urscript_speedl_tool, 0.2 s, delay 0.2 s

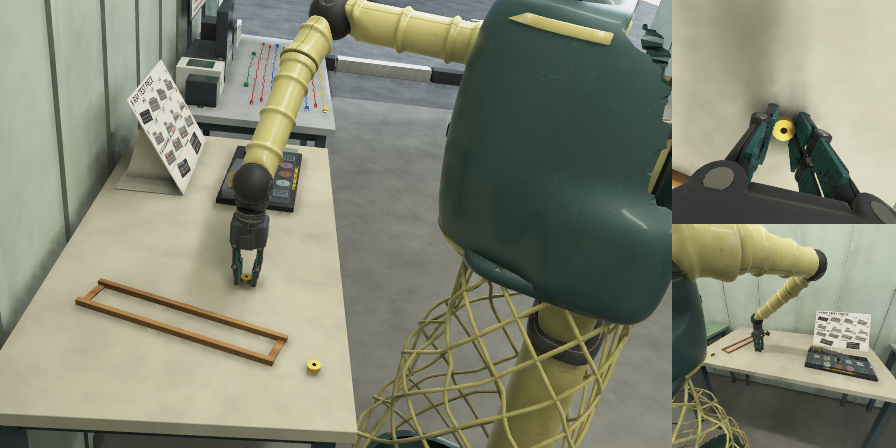R -99 813 1190, 1 100 0, 100 -1 -2, 25. Base. Camera 835, 6 48 87, 99 -13 0

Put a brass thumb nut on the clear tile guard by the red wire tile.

speedl(in_tool([0.004, 0.000, -0.087, 0.00, 0.00, -0.02]), a=5)
rq_move(227)
set_base([0.000, 0.000, 0.00])
